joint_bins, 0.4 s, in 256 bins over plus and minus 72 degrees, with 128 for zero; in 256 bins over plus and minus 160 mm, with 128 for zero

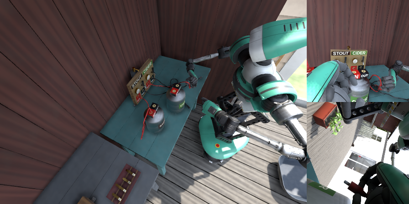R joints 5 50 -11 110 122 -70 -157, 404 -131 948, 58 75 -32, -79 62 0, 2, tips 20 37 105, 18 62 106, 6 46 62, -10 43 56, -22 42 51. L joints 90 103 -82 135 149 -40 -12, 334 159 1142, -18 -74 -64, -84 46 -29, 14, tips 17 -26 107, 17 -68 108, 6 -44 74, -10 -40 66, -22 -39 60. Torso joints 285. Base. Camera 581 677 1898, 10 -58 -81, -99 -1 -11

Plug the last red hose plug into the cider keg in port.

128 128 128 128 128 128 128 0 128 128 127 128 128 127 128 128 128 128 128 128 128 128 128 128 128 128 128 128 128 128 38 128 128 128 128 128 128 128 128 128 128 128 128 128 128 128 128 128 128 128
